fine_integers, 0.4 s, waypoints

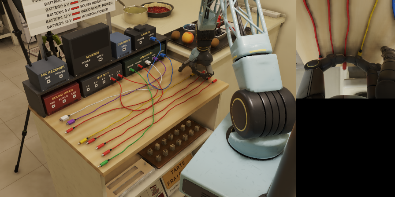R 504 -549 20, 7 -17 -98, 99 -12 10, 0, tips 0 -13 157, 30 108 169, 0 8 160, -30 108 168. Camera -56 687 832, 48 -66 -59, -81 -59 0
50432,-54931,1994,22194,19608,-863,0,0,-1321,15717,3034,10771,16905,0,785,15951,-3034,10838,16820

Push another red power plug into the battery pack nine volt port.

50479,-53444,5795,22205,19606,-860,0,0,-491,15219,3034,9499,17613,0,-527,15135,-3034,9710,17506
